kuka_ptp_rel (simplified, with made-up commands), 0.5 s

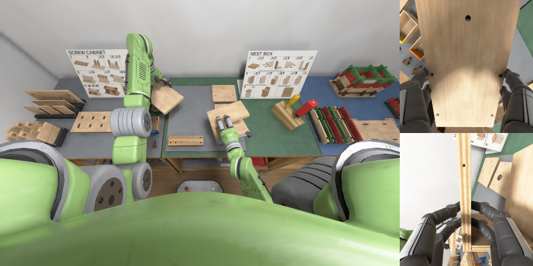R joints -27 -56 24 132 136 36 13, 417 -108 238, 95 16 -28, -23 -28 -93, 8, tips 18 -12 145, 18 12 145, -18 12 145, -18 -11 146. L joints 3 16 73 16 131 133 -94, 602 227 216, 1 0 -100, 75 -66 1, 126, tips 19 74 146, 18 -75 145, -18 -75 145, -18 74 146. Torso joints 803. Base. Head 0 65. Camera 94 0 787, 42 0 -91, 0 -100 0

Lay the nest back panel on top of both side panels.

R: PTP_REL {A1 2.45, A2 5.04, A3 24.63, A4 -10.93, A5 14.25, A6 37.72, A7 -49.03}
R: GRIP(0.0)
L: PTP_REL {A1 6.26, A2 -4.53, A3 7.10, A4 -2.28, A5 -0.22, A6 0.54, A7 -29.66}
L: GRIP(118.6)
L: SET_middle({middle_x 0.0, middle_y 1.1, middle_z -0.2})
L: SET_ring({ring_x 0.0, ring_y 1.2, ring_z 0.7})
SET_torso({t1 -0.8})
